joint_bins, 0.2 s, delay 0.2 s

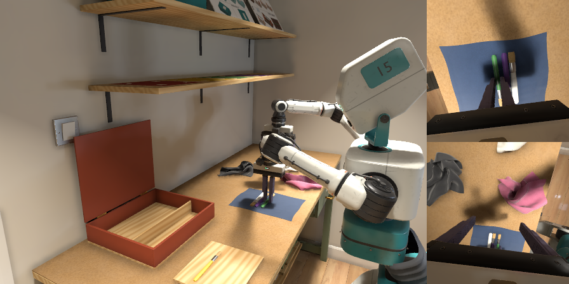R joints 126 44 -112 86 115 -96 -53, 491 -274 147, -1 0 -100, -100 -1 1, 128. L joints 109 -8 -110 68 117 -78 -20, 462 -88 16, 0 0 -100, 100 2 0, 14. Torso joints 212. Base. Camera 30 1109 596, 49 -83 -25, -86 -51 -1

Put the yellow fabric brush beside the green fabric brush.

128 128 128 128 128 128 128 255 128 128 128 128 128 128 128 58 128 128 128 128
